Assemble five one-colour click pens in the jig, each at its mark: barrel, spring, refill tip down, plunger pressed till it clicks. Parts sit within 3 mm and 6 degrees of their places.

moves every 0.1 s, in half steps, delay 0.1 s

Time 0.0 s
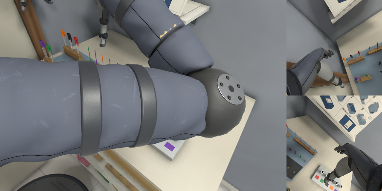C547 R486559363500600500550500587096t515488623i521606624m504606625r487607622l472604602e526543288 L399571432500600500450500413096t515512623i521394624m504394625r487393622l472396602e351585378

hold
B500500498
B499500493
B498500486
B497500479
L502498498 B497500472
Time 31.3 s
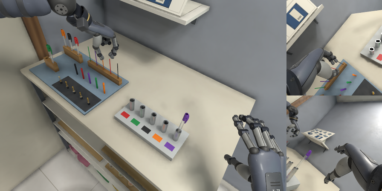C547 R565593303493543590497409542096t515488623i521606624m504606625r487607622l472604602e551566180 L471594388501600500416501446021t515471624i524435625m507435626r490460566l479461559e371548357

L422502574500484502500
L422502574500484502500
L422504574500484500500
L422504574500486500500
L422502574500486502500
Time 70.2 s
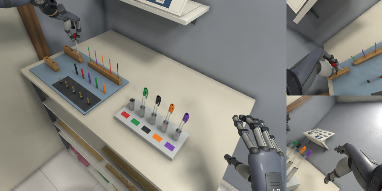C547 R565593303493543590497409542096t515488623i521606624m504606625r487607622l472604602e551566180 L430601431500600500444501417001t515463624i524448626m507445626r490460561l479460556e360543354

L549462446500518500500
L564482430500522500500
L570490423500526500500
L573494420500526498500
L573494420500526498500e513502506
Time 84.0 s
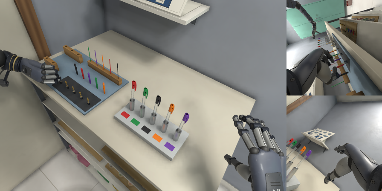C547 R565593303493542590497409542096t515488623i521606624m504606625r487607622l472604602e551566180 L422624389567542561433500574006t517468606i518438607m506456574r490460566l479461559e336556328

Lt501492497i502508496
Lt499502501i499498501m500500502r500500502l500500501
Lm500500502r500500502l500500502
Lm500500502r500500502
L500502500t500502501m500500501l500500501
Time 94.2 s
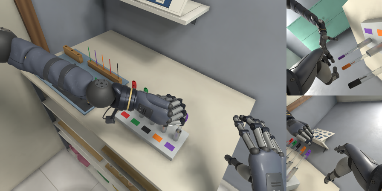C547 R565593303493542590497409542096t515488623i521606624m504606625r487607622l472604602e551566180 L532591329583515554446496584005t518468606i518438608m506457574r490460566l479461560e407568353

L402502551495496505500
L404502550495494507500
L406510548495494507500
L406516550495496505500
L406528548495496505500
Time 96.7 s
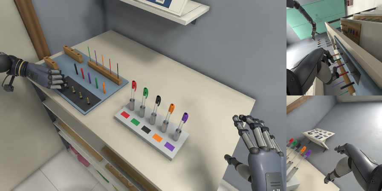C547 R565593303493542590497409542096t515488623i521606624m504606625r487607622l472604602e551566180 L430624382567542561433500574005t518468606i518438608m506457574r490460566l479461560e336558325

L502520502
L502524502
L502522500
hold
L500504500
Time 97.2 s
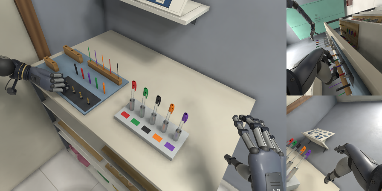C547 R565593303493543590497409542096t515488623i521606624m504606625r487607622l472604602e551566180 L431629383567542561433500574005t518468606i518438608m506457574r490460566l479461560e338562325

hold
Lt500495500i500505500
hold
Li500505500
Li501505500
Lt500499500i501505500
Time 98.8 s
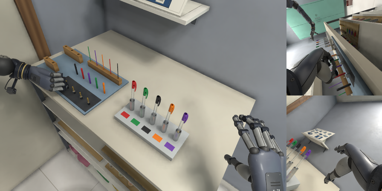C547 R565593303493542590497409542096t515488623i521606624m504606625r487607622l472604602e551566180 L431626383567542561433499574000t517462606i519449608m507457570r490459562l478460556e337560325

L500488500500500498500
hold
hold
L507484495
L521468489
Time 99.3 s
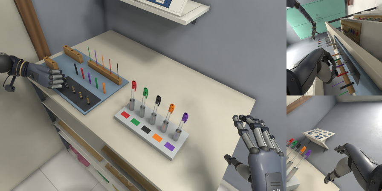C547 R565593303493542590497409542096t515488623i521606624m504606625r487607622l472604602e551566180 L431624383567542561433500574000t517462606i519449608m507457570r490459562l478460556e336559325

L545464477502502498500
L570466465503504495500
L585466457505504493500
L589466457505504493500
L589466457505506493500
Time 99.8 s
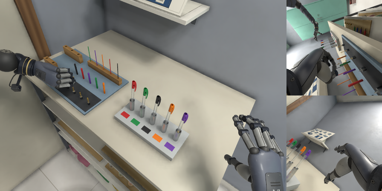C547 R565593303493542590497409542096t515488623i521606624m504606625r487607622l472604602e551566180 L444615376570539561434500575000t517462606i519449608m507457570r490459562l478460556e337558327

L589464457505506493500
L590464454505504493500
L590466454505504493500
L590466454505506493500
L589466457505506493500
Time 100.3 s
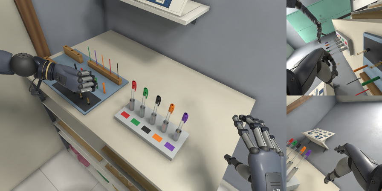C547 R565593303493543590497409542096t515488623i521606624m504606625r487607622l472604602e551566180 L471605362574531559438500578000t517462606i519449608m507457570r490459562l478460556e349564336

L588466455505506493500
L588466455505506493500
L588466455505506493500
L591466456505506493500
L590470454505506493500
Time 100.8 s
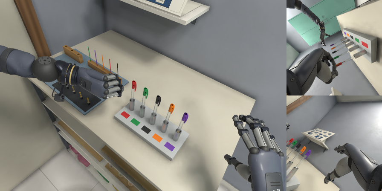C547 R565593303493543590497410542096t515488623i521606624m504606625r487607622l472604602e551566180 L493597351579523557441500581000t517462606i519449608m507457570r490459562l478460556e364564347

L592474454503504493500
L592480454503504493500
L592486454505504493500
L585492457505504495500
L573496461503504495500
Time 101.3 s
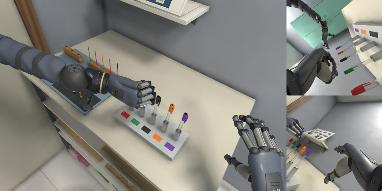C547 R565593303493543590497410542096t515488623i521606624m504606625r487607622l472604602e551566180 L518590339582516555444500583000t517462606i519449608m507457570r490459562l478460556e390566354

L554498472503504495500
L534500481
L515500492
hold
hold
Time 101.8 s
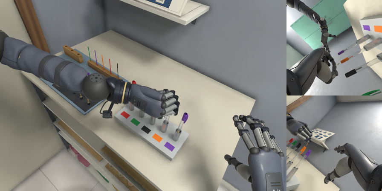C547 R565593303493542590497409542096t515488623i521606624m504606625r487607622l472604602e551566180 L531589332584512553446500584000t517462606i519449608m507457570r490459562l478460556e403569352

hold
L498504500502500502500
L498510500504500501500
L498514500
L498516500
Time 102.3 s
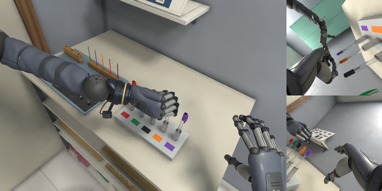C547 R565593303493542590497409542096t515488623i521606624m504606625r487607622l472604602e551566180 L531591332584512553446498584000t517462606i519449608m507457570r490459562l478460556e403569352

L498512498
L495510497
hold
L498502500
hold
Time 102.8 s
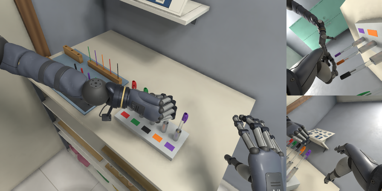C547 R565593303493542590497409542096t515488623i521606624m504606625r487607622l472604602e551566180 L530594332584512553446498584000t517462606i519449607m507457570r490459562l478460556e402572350

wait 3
Li500501500r500500501
Lm500500501
Ll501501501
Lr500500501
Lm500500501
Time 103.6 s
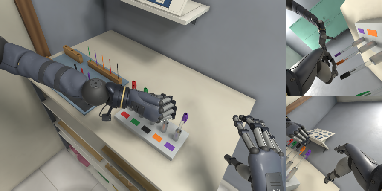C547 R565593303493542590497409542096t515488623i521606624m504606625r487607622l472604602e551566180 L530594332584512553446498584000t517462606i519449608m507457570r490459562l479460556e402572350

hold
hold
Lr500500501l500500501
hold
Lm499500501
hold
hold
L502500500
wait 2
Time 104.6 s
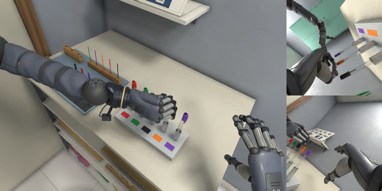C547 R565593303493542590497409542096t515488623i521606624m504606625r487607622l472604602e551566180 L530594332584512553447498584000t517462606i519449608m506457572r490459564l479461558e402572350

hold
hold
hold
L498500498
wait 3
Lt500499500
Lt501500500i500501500
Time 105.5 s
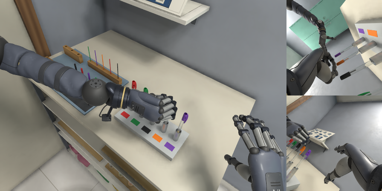C547 R565593303493542590497409542096t515488623i521606624m504606625r487607622l472604602e551566180 L530594332584512553447498584000t517462606i519449608m506457572r490459564l479461558e402572350

Lt500502500i500498500
Lt500503500i500497500
Lt500507500i499490500
Lt500505500m500500501r500500501l500500501
Lm500500502r500500502
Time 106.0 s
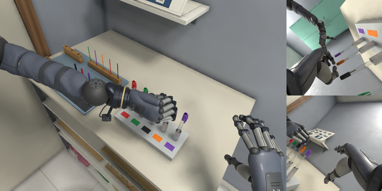C547 R565593303493542590497409542096t515488623i521606624m504606625r487607622l472604602e551566180 L530594332584512553446498584002t518467606i519442608m506457572r490459564l479461558e402572350

Ll500500501
hold
hold
L494488503
L483478509498500502500
L459482520497498505500
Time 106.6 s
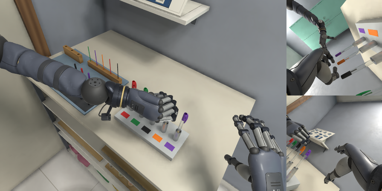C547 R565593303493542590497409542096t515488623i521606624m504606625r487607622l472604602e551566180 L529592332584512553447498585005t517468606i518439608m506457574r490459566l479461559e402571351

L432494532497496505500
L413500541495496507500
L404500547493494507500
L402508547493494507500
L404520547495494507500
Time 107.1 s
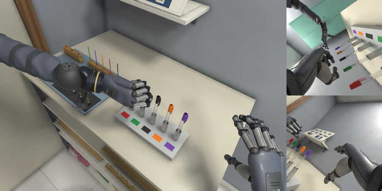C547 R565593303493542590497409542096t515488623i521606624m504606625r487607622l472604602e551566180 L509591342581520556443499582005t517468606i518438608m506457574r490459566l479461559e384563354

L408530546495496507500
L409538544493496507500
L409544544493494507500
L409546544495494507500
L409546544495494507500
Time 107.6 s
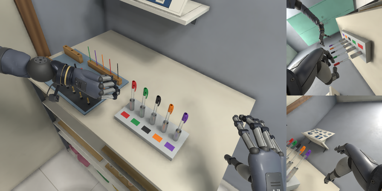C547 R565593303493542590497409542096t515488623i521606624m504606625r487607622l472604602e551566180 L484601354577528558440500580005t517468606i518438608m506457574r490459566l479461559e359563345

L411546543495494507500e441512440
L411546543495494507500
L409546544495494507500
L409544544495494507500
L413544543495494507500
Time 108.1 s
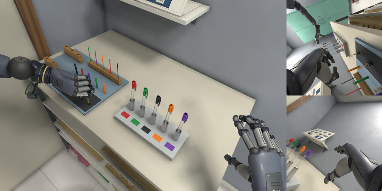C547 R565593303493542590497409542096t515488623i521606624m504606625r487607622l472604602e551566180 L457614367571537560436500577005t517468606i518438608m506457574r490459566l479461559e342564328

L419542540495494507500
L428536535495494505500
L447528526497496505500
L466520517
L485510508
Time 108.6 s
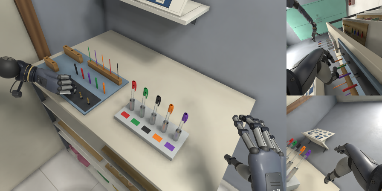C547 R565593303493542590497409542096t515488623i521606624m504606625r487607622l472604602e551566180 L441623375568542561433500575005t517468606i518438608m506457574r490459566l479461559e338562325

hold
hold
L500508498498498500500
L500518498
L500524500
